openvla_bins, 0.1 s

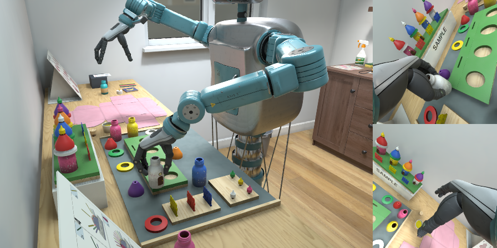R -275 -249 1118, 1 93 37, -92 16 -37, 96, tips 15 -12 123, 21 106 124, 4 106 125. L -86 128 811, 1 93 37, 99 5 -15, 37, tips 16 -20 124, 22 -72 126, 4 -72 125. Base. Camera 520, -1 -93 -37

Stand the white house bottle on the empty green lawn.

128 128 128 128 128 128 255 128 128 128 128 128 128 128 128 128 130 125 132 129 154 139 56 127 128 128 128 128 128 128 128 128 128 128 128
